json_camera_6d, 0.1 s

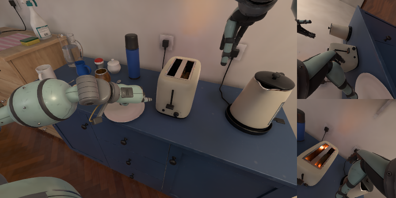R 228 -137 409, 1 75 66, 39 -61 69, 96, tips 15 -12 123, 21 106 124, 4 106 125, -13 107 122. L -50 9 552, 2 16 99, -99 14 0, 72, tips 15 12 123, 15 -106 124, 6 -43 74, -10 -40 67. Camera 488, -1 -75 -66
{"right": {"position": [0.228, -0.137, 0.409], "rotation": [-0.922, -0.251, 0.296, 0.388, -0.609, 0.692], "gripper": 0.096, "thumb": [0.015, -0.012, 0.123], "index": [0.021, 0.106, 0.124], "middle": [0.004, 0.106, 0.125], "ring": [-0.013, 0.107, 0.122]}, "left": {"position": [-0.050, 0.009, 0.552], "rotation": [0.134, 0.978, -0.162, -0.991, 0.136, 0.002], "gripper": 0.072, "thumb": [0.015, 0.012, 0.123], "index": [0.015, -0.106, 0.124], "middle": [0.006, -0.043, 0.074], "ring": [-0.010, -0.040, 0.067]}}

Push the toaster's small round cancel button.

{"right": {"position": [0.228, -0.137, 0.409], "rotation": [-0.922, -0.252, 0.295, 0.388, -0.610, 0.691], "gripper": 0.096, "thumb": [0.015, -0.012, 0.123], "index": [0.021, 0.106, 0.124], "middle": [0.004, 0.106, 0.125], "ring": [-0.013, 0.107, 0.122]}, "left": {"position": [-0.031, 0.028, 0.566], "rotation": [0.004, 0.997, -0.080, -0.997, 0.010, 0.082], "gripper": 0.072, "thumb": [0.015, 0.012, 0.123], "index": [0.015, -0.106, 0.124], "middle": [0.006, -0.043, 0.075], "ring": [-0.010, -0.040, 0.067]}}
